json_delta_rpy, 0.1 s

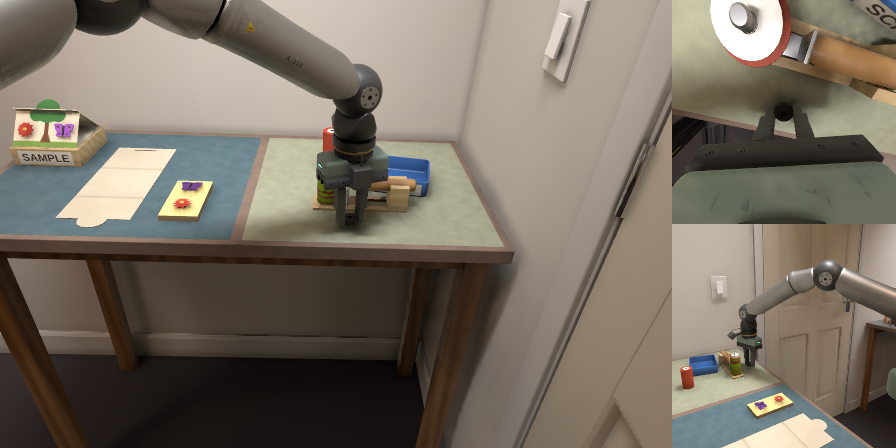R 445 -540 24, 0 -1 -100, 36 -93 1, 25. Base. Camera -255 -507 466, 84 -1 -55, 1 -100 4

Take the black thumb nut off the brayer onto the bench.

{"arm": {"position": {"x": 0.0, "y": 0.1, "z": -2.5}, "grip": 0.00}}
